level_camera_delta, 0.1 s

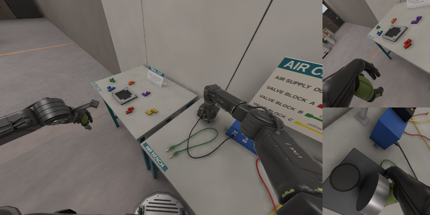R 298 579 494, -29 90 32, 56 43 -71, 9, tips 13 34 124, 23 57 125, 8 58 125, -10 43 56, -22 42 51. L -350 425 314, 0 100 0, 46 0 -89, 28, tips 15 -26 124, 23 -68 125, 6 -68 126, -10 -41 66, -21 -39 59. Base. Camera 630, 0 70 71, 100 0 0

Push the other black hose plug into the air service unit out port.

R501499501501500499501t500498500i499502500m501502500r500500500l501499501 L500500500500500500501t500501500i500500500m500499500r500500499l500500500 B500500500
